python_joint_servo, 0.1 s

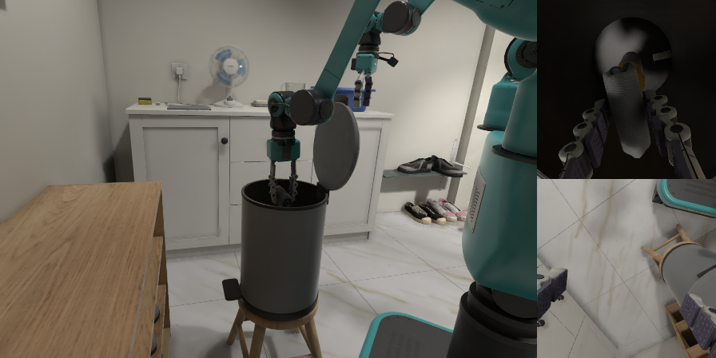R joints 22 18 134 0 90 -22, 444 -342 876, 0 0 -100, 0 100 0, 116. L joints -19 64 154 3 92 -26, 554 -12 633, -4 -4 -100, 70 71 -6, 39. Torso joints 79. Camera 184 744 941, 47 -83 -30, -87 -50 4
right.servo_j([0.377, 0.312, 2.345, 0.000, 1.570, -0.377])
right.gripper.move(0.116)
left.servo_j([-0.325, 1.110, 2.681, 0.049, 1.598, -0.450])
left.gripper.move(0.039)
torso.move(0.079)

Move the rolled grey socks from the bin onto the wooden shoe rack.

left.servo_j([-0.319, 0.961, 2.582, 0.050, 1.597, -0.456])
left.gripper.move(0.030)
